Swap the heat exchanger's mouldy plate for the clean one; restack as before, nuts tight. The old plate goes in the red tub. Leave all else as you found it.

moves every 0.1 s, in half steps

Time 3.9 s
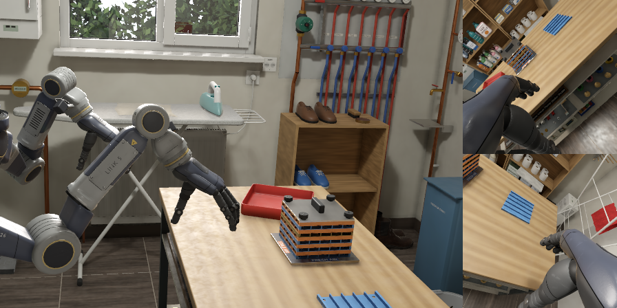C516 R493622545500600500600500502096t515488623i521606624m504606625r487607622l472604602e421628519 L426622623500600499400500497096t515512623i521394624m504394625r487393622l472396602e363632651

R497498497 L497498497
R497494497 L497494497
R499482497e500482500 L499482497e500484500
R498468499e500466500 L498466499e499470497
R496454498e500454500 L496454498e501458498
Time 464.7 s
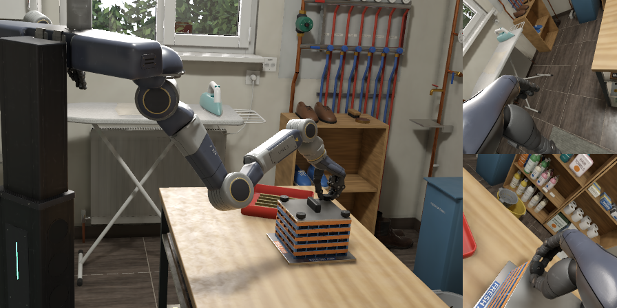C516 R579652679500600501594500533016t514531624i523563624m505563624r490543556l478542551e507631614 L373596743500600499447500415096t515512623i521394624m504394625r487393622l472396602e315606708

R502496500500564500500
R502496500498558500500
R502498498498552500500
R502496498500548498500e515484529
R500496498500546498500
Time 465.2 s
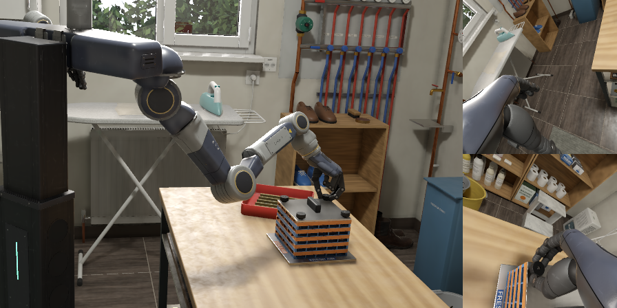C516 R579652680500600501599500483016t514531623i523563624m505563624r490543556l478542551e508629623 L373596744500600499447500415096t515512623i521394624m504394625r487393622l472396602e315606708

R502498498498546500500
R502498498498548500500
R500496498500548500500
R503496496500548500500
R503498496500546500500
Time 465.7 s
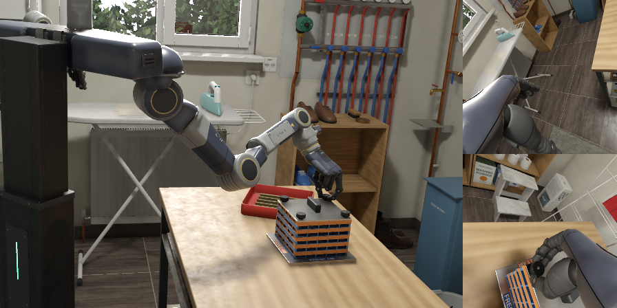C516 R579652680500600500582500443016t514531623i523563624m505563624r490543556l478542551e511624633 L373596744500600499447500415096t515512623i521394624m504394625r487393622l472396602e315606707

R501496496500540500500t504523491i499489496m500490496
R501496496500524500500t501508498i500496499m500497499
Rt500499500i500501500m500501500
R501498496500502500500t500498500i499502500m500502500
Rt500498500i499504500m500503500
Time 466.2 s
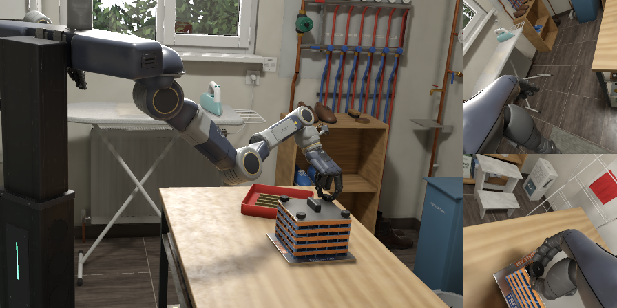C516 R579652680500600500573500431022t514528624i523565625m505565624r490543556l478542551e512620637 L373596744500600499447500415096t515512623i521394624m504394625r487393622l472396602e315606707

R498498498
R498498498500494500500i500501500m500501500
R500498498500470500500t500500499i500498500m500499500
R500500498500444500500e493526452
R498500498500432500500
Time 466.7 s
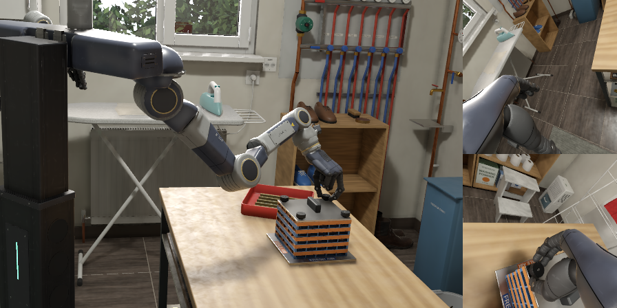C516 R579652680500600500589500455023t514527623i523565625m505565624r490543556l478542551e511623632 L373596744500600499447500415096t515512623i521394624m504394625r487393622l472396602e315606707

R499500496500430500500
R498500498500430500500
R498500500500430500500
R498498498500430500500
R500498498502430500500e494508456
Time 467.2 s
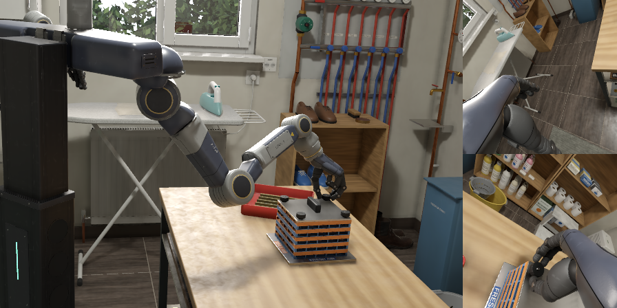C516 R579652680500600499598500519023t514527623i523565625m505565624r490543556l478542551e507630619 L373596744500600499447500415096t515512623i521394624m504394625r487393622l472396602e315606707

R500500498502428500500
R501500496500428500500
R499498496500430500500t500501501
R500498498502436500500
R500498498502460500500
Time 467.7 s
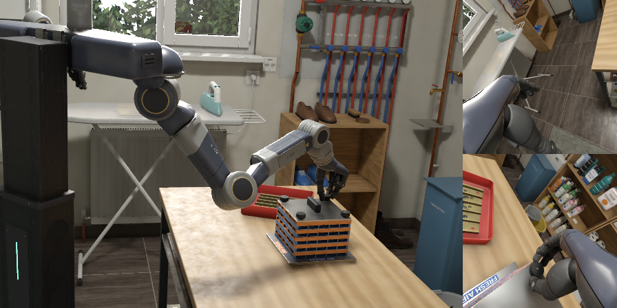C516 R579652679500600500569500573023t514527624i523565625m505565624r490543556l478542551e509629611 L374596744500600499447500415096t515512623i521394624m504394625r487393622l472396602e315606708

hold
R498500498500498500500t500501499
hold
R498500500500494500500
R498500500500470500500
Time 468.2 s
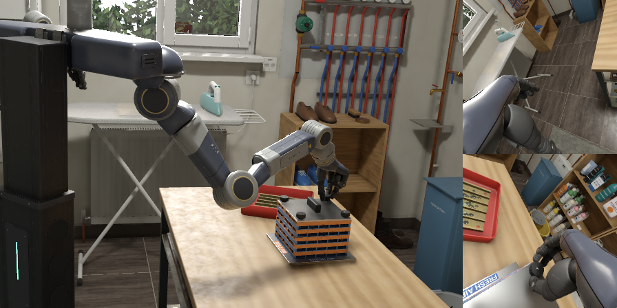C516 R579652680500600500565500576023t514527623i523565625m505565624r490543556l478542551e510628610 L373596744500600499447500415096t515512623i521394624m504394625r487393622l472396602e315606708

R498498498500444500500
R501498496500432500500
R500498498500434500500e536460501
R500498500502458500500
hold
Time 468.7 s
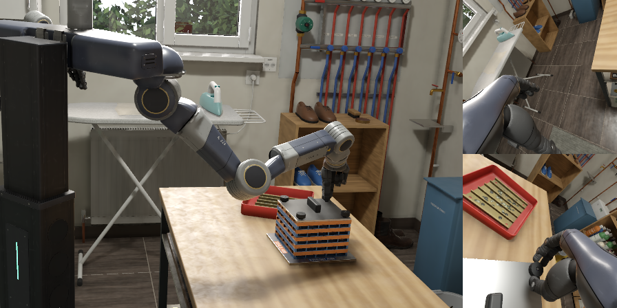C516 R579652680500600500519500598023t514527623i523565625m505565624r490543556l478542551e517621610 L374596744500600499447500415096t515512623i521394624m504394625r487393622l472396602e315606707

hold
hold
hold
R498498498t501498501i501499501m501498501r500497510l501497509
Ri501498501m501497501
